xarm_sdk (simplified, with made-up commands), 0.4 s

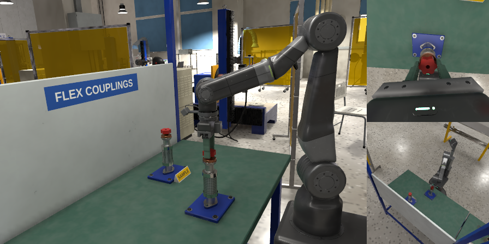R 411 74 220, 0 0 -100, 16 -99 0, 44. Base. Camera 11 912 580, 50 -83 -26, -86 -50 -5
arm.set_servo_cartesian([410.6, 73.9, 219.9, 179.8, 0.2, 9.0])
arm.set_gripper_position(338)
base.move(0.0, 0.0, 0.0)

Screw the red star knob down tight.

arm.set_servo_cartesian([410.9, 74.0, 220.1, 179.7, 0.2, 3.2])
arm.set_gripper_position(260)
base.move(-0.1, -0.1, 0.0)
